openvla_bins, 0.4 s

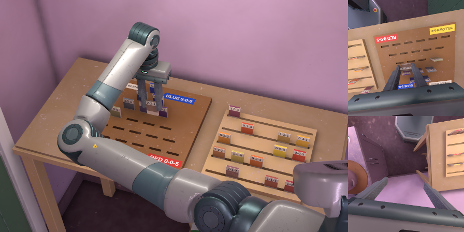R 680 8 1447, 3 69 72, -81 -41 43, 128. L -68 -36 1664, 5 70 71, -94 -21 27, 37. Base. Camera 1316, -3 -69 -72

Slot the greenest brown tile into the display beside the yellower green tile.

128 128 128 128 128 128 255 87 136 165 128 128 128 56 128 128 128
